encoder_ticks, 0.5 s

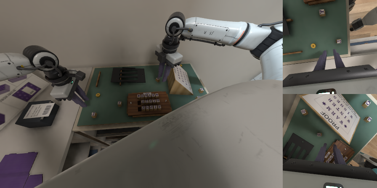R joints 86 67 -85 110 -91 92 -49, 419 -326 120, -1 0 -100, -100 -4 1, 29. L joints 98 25 -108 89 -82 75 -52, 492 109 84, 0 0 -100, -91 41 0, 29. Torso joints 355. Base. Head -28 55. Camera 133 -34 513, 50 -27 -82, -48 -88 0
3023,2808,1084,3303,1018,3096,1494,29,3168,2334,815,3063,1114,2907,1454,29,355,0,0,2048,1724,2676

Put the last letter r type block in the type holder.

2970,2723,1044,3087,970,3009,1299,29,3168,2334,816,3062,1115,2908,1453,29,354,0,0,2048,1726,2676
